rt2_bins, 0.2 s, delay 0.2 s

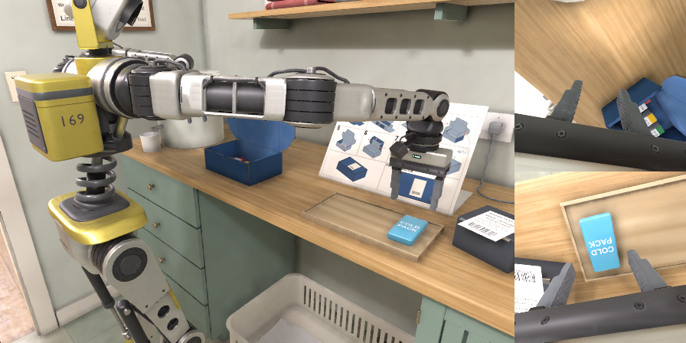R 449 -586 962, 1 0 -100, -6 100 0, 74. L 463 254 1021, 17 0 -99, 62 -78 11, 50. Base. Camera -281 -837 1304, 65 67 -36, 71 -70 -2

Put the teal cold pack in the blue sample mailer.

0 128 128 110 128 129 130 176 128 128 128 128 128 128 139 128 128 128
